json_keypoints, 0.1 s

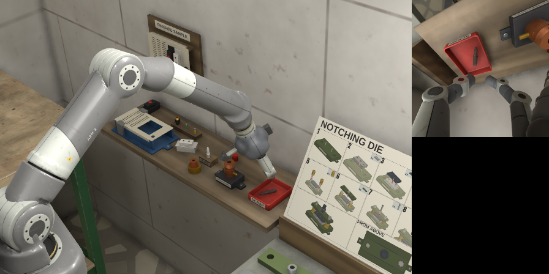R 799 97 90, 37 -3 -93, 21 98 5, 19, tips 0 -22 176, 30 125 157, 0 20 178, -30 125 157. Base. Camera -141 -1206 1350, 40 71 -58, 84 -53 -6
{"arm": {"points": [754.4, 100.6, 201.7, 794.6, 77.5, 89.3, 802.9, 115.9, 91.2], "thumb": [0.0, -22.5, 175.7], "index": [30.3, 124.5, 157.1], "middle": [0.0, 20.2, 177.9], "ring": [-30.3, 124.6, 156.9]}, "base": [0.0, 0.0, 0.000]}

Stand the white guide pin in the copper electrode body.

{"arm": {"points": [743.8, 136.3, 223.4, 785.2, 117.4, 110.6, 789.3, 156.8, 112.5], "thumb": [0.0, -22.5, 175.6], "index": [30.3, 125.0, 156.5], "middle": [0.0, 19.6, 177.8], "ring": [-30.3, 125.0, 156.5]}, "base": [-0.2, 0.0, 0.000]}
